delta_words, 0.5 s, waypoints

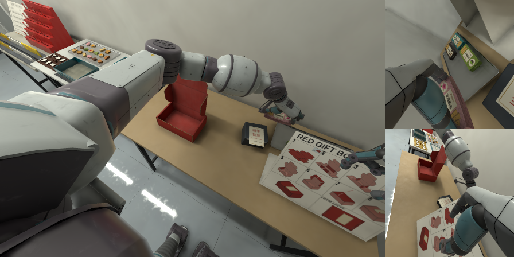R 448 386 110, -1 100 0, -40 -1 92, 39, tips 21 17 153, 22 99 155, 8 54 93. L 464 590 494, 20 90 39, -89 0 46, 119, tips 22 21 148, 29 -129 154, 6 -129 154. Base. Camera 721, 0 82 58, 100 0 0

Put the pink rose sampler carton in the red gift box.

R left 1 up 1 tipaway 0 open 1t500500500i500500500m500500500 L left 131 up 15 near 15 cw 1 close 5t499497501i500505502m500503500 B500500500
